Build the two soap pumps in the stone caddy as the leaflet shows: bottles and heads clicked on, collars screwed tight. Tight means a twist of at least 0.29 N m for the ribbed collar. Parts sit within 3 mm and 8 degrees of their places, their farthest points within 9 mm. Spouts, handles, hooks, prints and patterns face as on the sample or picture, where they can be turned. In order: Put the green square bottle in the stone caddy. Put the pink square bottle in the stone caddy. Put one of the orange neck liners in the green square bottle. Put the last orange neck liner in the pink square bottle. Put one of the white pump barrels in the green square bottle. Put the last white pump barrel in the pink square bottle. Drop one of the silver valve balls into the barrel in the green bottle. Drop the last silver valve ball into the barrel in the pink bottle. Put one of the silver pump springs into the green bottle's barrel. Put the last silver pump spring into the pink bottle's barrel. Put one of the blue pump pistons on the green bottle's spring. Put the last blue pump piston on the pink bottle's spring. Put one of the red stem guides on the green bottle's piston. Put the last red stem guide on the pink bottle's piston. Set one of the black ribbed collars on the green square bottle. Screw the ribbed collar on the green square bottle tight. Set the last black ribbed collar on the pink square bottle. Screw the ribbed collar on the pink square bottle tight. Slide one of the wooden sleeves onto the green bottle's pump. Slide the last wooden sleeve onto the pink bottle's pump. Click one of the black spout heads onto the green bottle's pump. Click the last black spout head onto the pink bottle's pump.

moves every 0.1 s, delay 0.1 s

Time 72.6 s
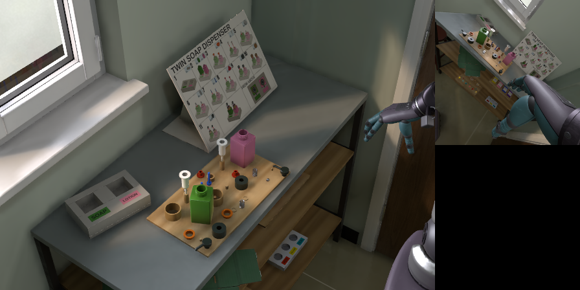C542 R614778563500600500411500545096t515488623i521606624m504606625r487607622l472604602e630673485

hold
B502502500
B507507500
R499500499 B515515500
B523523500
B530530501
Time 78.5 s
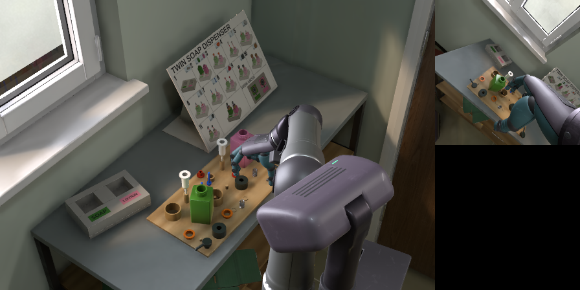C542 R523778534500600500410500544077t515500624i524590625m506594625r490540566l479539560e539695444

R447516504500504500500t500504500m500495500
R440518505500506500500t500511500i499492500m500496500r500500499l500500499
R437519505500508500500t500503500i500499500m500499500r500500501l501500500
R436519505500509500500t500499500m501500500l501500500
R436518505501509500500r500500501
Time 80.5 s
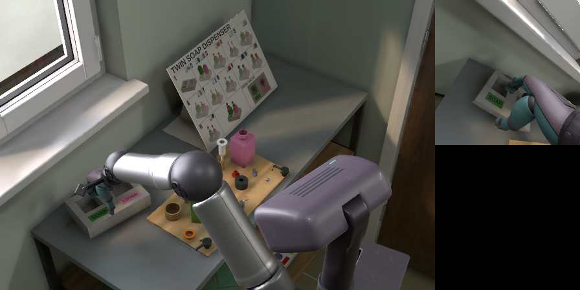C542 R422813543500600500437500577067t515506624i524588625m507588625r490540566l479539560e493713467

R497513500
hold
R501501500500500500500
hold
R501499500
hold
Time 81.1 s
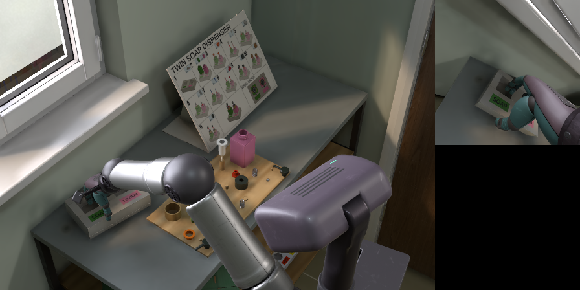C542 R420818543500600500437500578067t515506624i524588625m507588625r490540566l479539560e489716469

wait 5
R498510501t500504500i500498500m500498500r500500499
R496519502t501514499i500493500m499493499r500500498l500500498
R496525502t500507500i500497500m500497500r500500499l499500500
R498522501t500498500i500501500m500501500r500500501
R500516500i500503500m500503500r500500501l500500501
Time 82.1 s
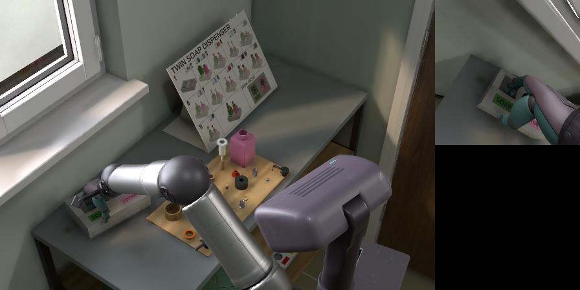C542 R419824543500600500437500578054t515514624i524584625m506584625r490540565l479539559e486719470

R501511500t500494500
hold
Rt500499500
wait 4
R502499499
hold
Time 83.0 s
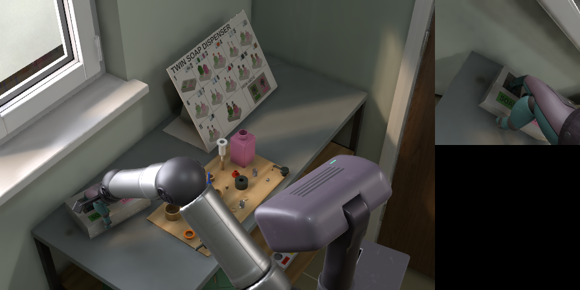C542 R419828543500600500437500578064t515508624i524586625m506586625r490540566l479539560e485721472

hold
R502499500
hold
hold
Rt500505500i500495500m500495500
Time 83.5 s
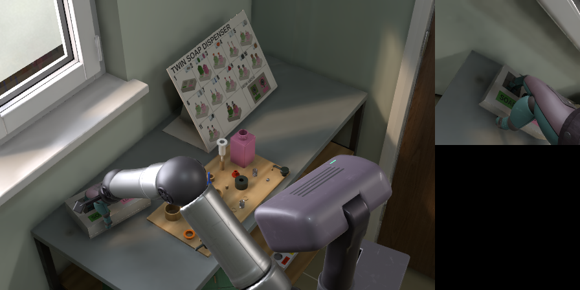C542 R419828543500600500437500578064t515508624i524586625m506586625r490540566l479539560e485721472

hold
Rt500505500i500495500
Rt500504500i500495500m500495500
Rt500504500i500495500
Rt500504500i500495500m500495500
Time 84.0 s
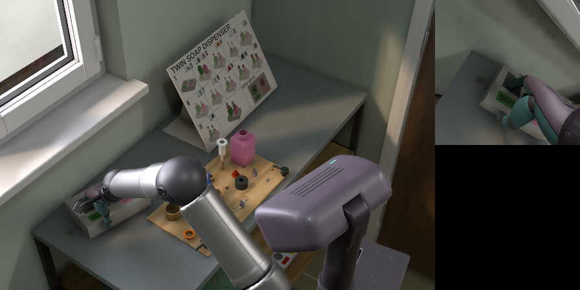C542 R419828543500600500437500578051t515514624i524580626m506580625r490540566l479539560e485721472

Rt500504500i500501500m500501500
R501499499t500507499i500496499m500497499
Rt501523495i499488498m500489497r500500498l500500498
Rt503537489i498479496m499480495r500500497
Rt504540487i498477495m499479494l501500497
Rt504541486i498476495m499478494r500500497
Rr500500497l501501497
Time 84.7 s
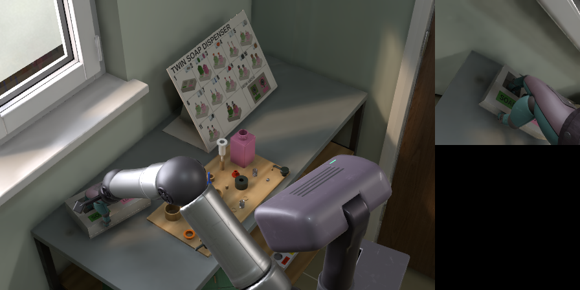C542 R419828543500600500437500578045t515518624i524578625m506578625r490540563l479539557e485721472

Rr500500497
Rr500500497l500500498
Rr500500497l500500498
hold
R503499498500498500500r500501498l500501498
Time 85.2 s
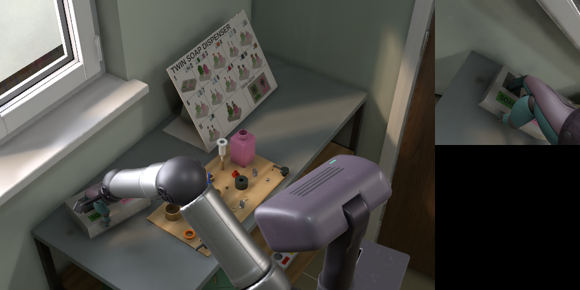C542 R419828543500600500437500578045t515517624i524578625m506578625r491540559l479540553e485721472

R505499497500497500500
R507499496500496500500
R508499496500496500500m500478493r499501499l500501499
R510500495500496500500i497474494m500477492
R511500494499496500500
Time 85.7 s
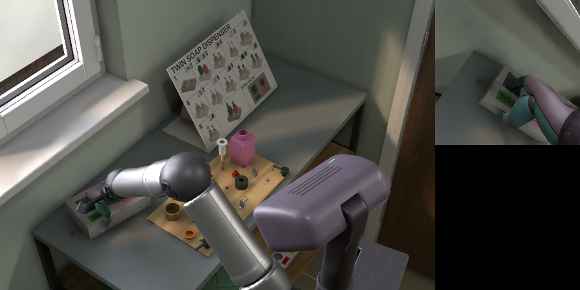C542 R420828543500600501434499575045t517519624i524580626m506579626r490541557l478541552e487720473

R511500494499495500500t501538486m499476492r500502499
R511500494499495499500
R511500494499495499500
R511499494499496499500
R511500494499496500500
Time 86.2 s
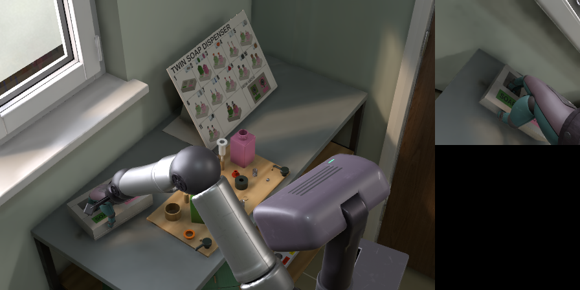C542 R423828542499600500429499570045t517520624i523581626m506580626r490543556l478542551e492718476

R511500493499496499500
R511500493500495499500
R511500493500495499500
R511499493499495499500t501537487m500475492
R511500494499495500500
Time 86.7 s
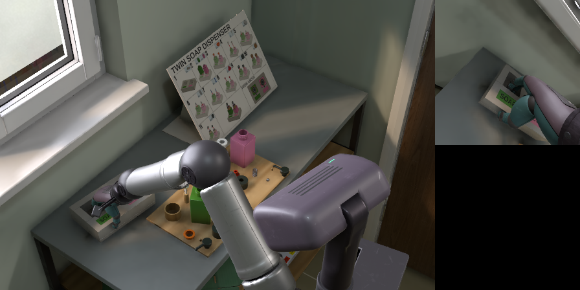C542 R426828541499600501425499566045t516520624i523581626m506580626r490543556l478542551e497717479

R511500494499495500500
R511499494499495500500
R510499493499495499500
R510499493499495499500
R508499494
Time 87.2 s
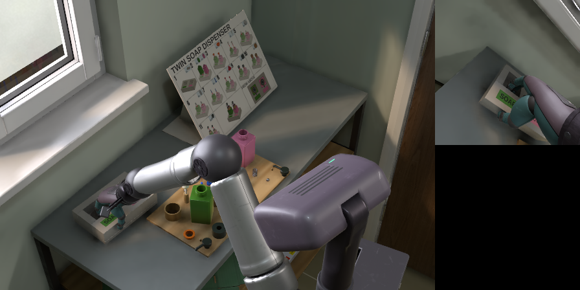C542 R429828539499600501421499561045t516520624i523580626m506580626r490543556l478542551e503716483

Rt500537487
hold
hold
R503499497
hold
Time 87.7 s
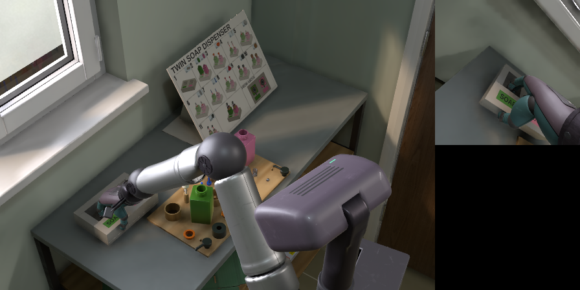C542 R430828538499600500419499559045t515520624i523580626m506580626r490543556l478542551e505716484

R500499500500500500500
R500499500
hold
Rt501540486i499476494m500477492
Rt501535489i499479496m500481494
R501499499t500515497i500491499m500492498
R502499498500499500500t500499500i499501500m499501500
Rt500498500i499503500m500503500
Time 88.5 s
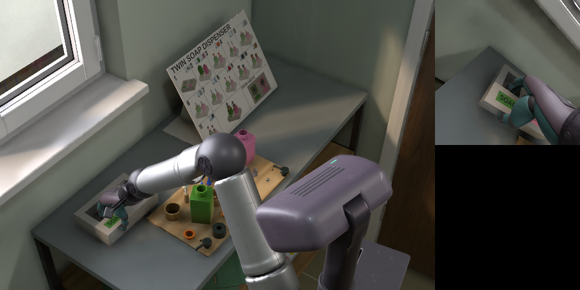C542 R430828539500600500420500559046t515517624i524578626m506578625r490543556l478542551e505716484

Rt500496500i499505500m500505500
Rt500485500i500514500m500513500r500500503l500499501
Rt500482499i500519499m500518499r500499504l500498505
Rt501487500i501510500m500511500r500497505l500499504
Rm500503500r500498505l500499503
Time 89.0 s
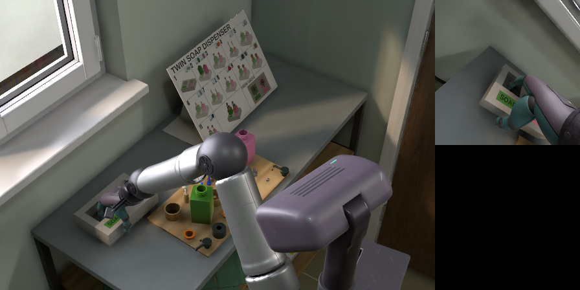C542 R430828538500600500419500559073t514504625i523593626m506592626r490542558l478541553e505716484

Ri500497500m500498500r500500504l500500502
Rt500501500r500501503
Rr500500502l501500502
Rr500500502
R501496499l500500502
R501490499r500499501l500500502
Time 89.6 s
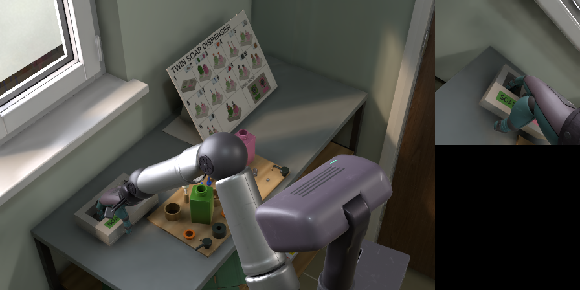C542 R430828538500600500419500559080t515499624i523594626m506595625r490541565l479540558e505716484

R501479499r500499501
R503468500
R514460503500497500500l501499500
R530458506500494500500
R547463509500490500500
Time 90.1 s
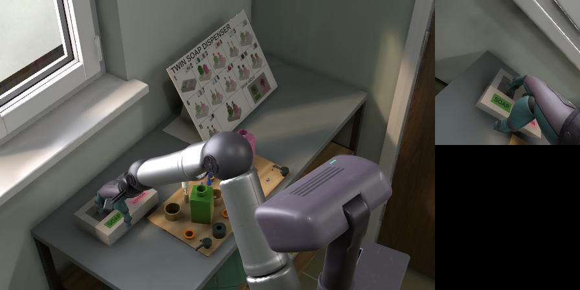C542 R431819538500600500419500558080t515499624i523594626m506595625r490540566l479539559e509712480

R557469510500487500500
R561474511500485500500
R563476512500484500500
R563476512499483500500
R563476512499484500500
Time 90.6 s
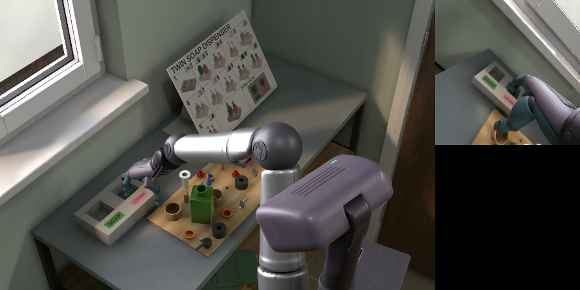C542 R454805543500600501409500542080t515499624i523594626m506595625r490540566l479539559e534707481

R563476512499484500500
R563477512500484500500
R559487511500486500500
R551500509500489500500
R535511506499493500500
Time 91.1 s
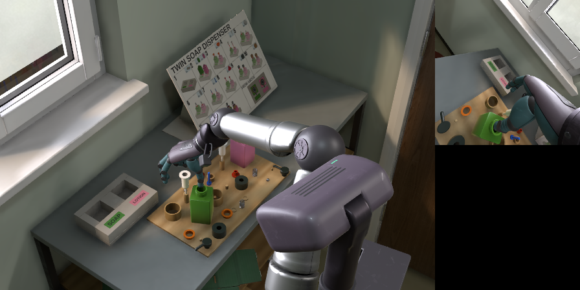C542 R480796548500600501402500520080t515499624i523594626m506595625r490540566l479539559e554708480

R519516503
R508513500
hold
hold
R500500499
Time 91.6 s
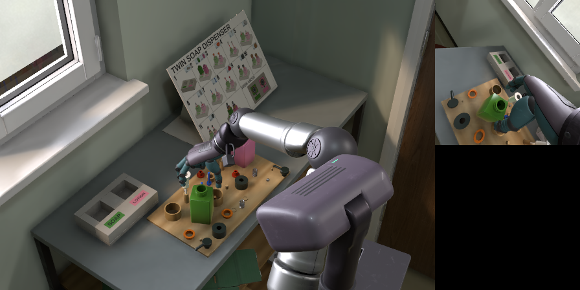C542 R490801550500600500401500514080t515499624i523594626m506595625r490540566l479539559e559711482

hold
hold
hold
hold
R499499499
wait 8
R500509499
R501519499501500500500
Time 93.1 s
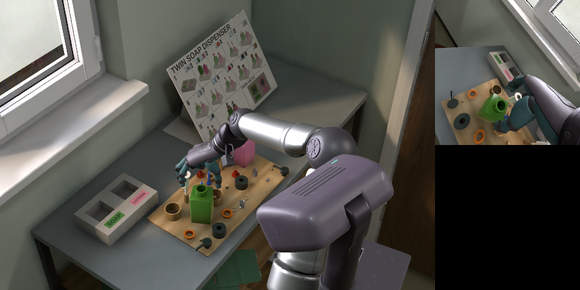C542 R489801550500600500401500514080t515499624i523594626m506595625r490540566l479539559e559711482

R501524499
R501523499
R500519499
R500516498
R500512499
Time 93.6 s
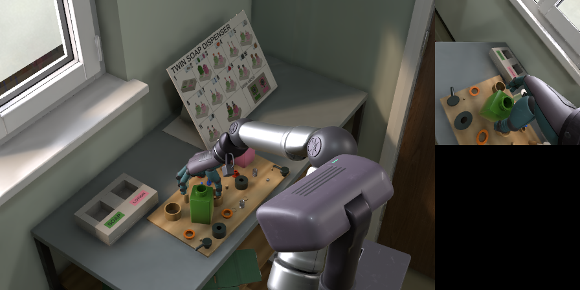C542 R489809550500600500401500514080t515499624i523594626m506595625r490540566l479539559e560714486

R500508499
R500505499
R500502499
hold
hold
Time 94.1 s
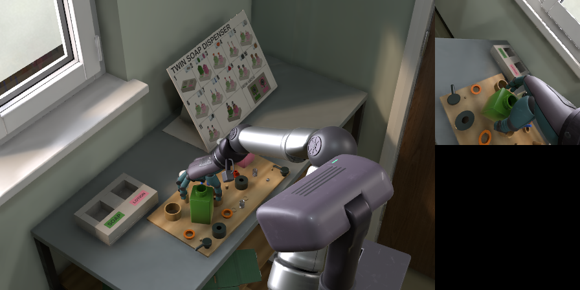C542 R489813550500600500401500514080t515499624i523594626m506595625r490540566l479539559e560716488

Rt500505500i500496500m500495500
hold
Rt500505500i500496500m500495500
Rt500505500i500496500m500495500
Rt500505500i500496500m500495500
Rt500505500i500496500m500495500
